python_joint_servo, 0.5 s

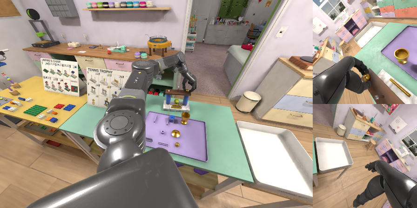R joints 97 50 -63 113 -107 100 -123, 458 -209 380, 0 0 -100, 100 0 0, 96, tips 15 -12 123, 21 106 124, 4 106 125, -13 107 122, -28 104 102. L joints 87 67 -91 45 128 -76 -77, 488 559 166, -1 0 -100, -65 76 1, 22, tips 15 -26 125, 24 -63 125, 7 -64 126, -10 -43 56, -22 -42 51. Torso joints 336. Base. Head 66 42. Camera 34 77 614, 29 67 -68, 91 -41 -1
right.servo_j([1.695, 0.881, -1.093, 1.972, -1.860, 1.740, -2.155])
right.gripper.move(0.096)
right.move_thumb(0.015, -0.012, 0.123)
right.move_index(0.021, 0.106, 0.124)
right.move_middle(0.004, 0.106, 0.125)
right.move_ring(-0.013, 0.107, 0.122)
right.move_little(-0.028, 0.104, 0.102)
left.servo_j([1.511, 1.170, -1.583, 0.789, 2.234, -1.326, -1.352])
left.gripper.move(0.022)
left.move_thumb(0.015, -0.026, 0.125)
left.move_index(0.024, -0.063, 0.125)
left.move_middle(0.007, -0.064, 0.126)
left.move_ring(-0.010, -0.043, 0.056)
left.move_little(-0.022, -0.042, 0.051)
torso.move(0.336)
base.move(0.000, 0.000, 0.000)
head.move(1.147, 0.738)

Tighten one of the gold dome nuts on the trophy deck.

right.servo_j([1.695, 0.880, -1.093, 1.971, -1.861, 1.740, -2.156])
left.servo_j([1.568, 1.421, -1.659, 1.381, 1.655, -0.825, -0.105])
left.gripper.move(0.028)
left.move_thumb(0.015, -0.025, 0.125)
left.move_index(0.024, -0.067, 0.125)
left.move_middle(0.007, -0.068, 0.126)
left.move_ring(-0.010, -0.040, 0.061)
left.move_little(-0.022, -0.041, 0.055)
